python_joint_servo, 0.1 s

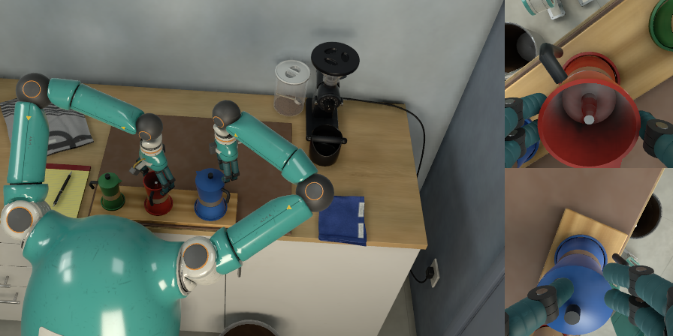R joints 136 82 -75 118 -59 100 31, 401 -203 205, 1 0 -100, -79 -61 -1, 23, tips 0 -21 145, 12 19 146, -12 20 146. L joints 154 47 -98 114 -54 72 152, 359 -5 138, 0 0 -100, 45 89 0, 65, tips 0 42 146, 12 -40 147, -12 -40 147. Torso joints 381. Base. Camera -628 -481 1551, 61 12 -78, 24 -97 4
right.servo_j([2.380, 1.438, -1.314, 2.053, -1.029, 1.746, 0.544])
right.gripper.move(0.023)
right.move_thumb(0.000, -0.021, 0.145)
right.move_index(0.012, 0.019, 0.146)
right.move_middle(-0.012, 0.020, 0.146)
left.servo_j([2.690, 0.821, -1.708, 1.997, -0.948, 1.263, 2.657])
left.gripper.move(0.065)
left.move_thumb(0.000, 0.042, 0.146)
left.move_index(0.012, -0.040, 0.147)
left.move_middle(-0.012, -0.040, 0.147)
torso.move(0.381)
base.move(0.000, 0.000, 0.000)

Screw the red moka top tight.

right.move_thumb(0.000, -0.022, 0.146)
right.move_middle(-0.012, 0.021, 0.146)
left.servo_j([2.681, 0.818, -1.707, 2.002, -0.959, 1.258, 2.637])
left.gripper.move(0.048)
left.move_thumb(0.000, 0.019, 0.141)
left.move_index(0.012, -0.024, 0.144)
left.move_middle(-0.012, -0.025, 0.144)
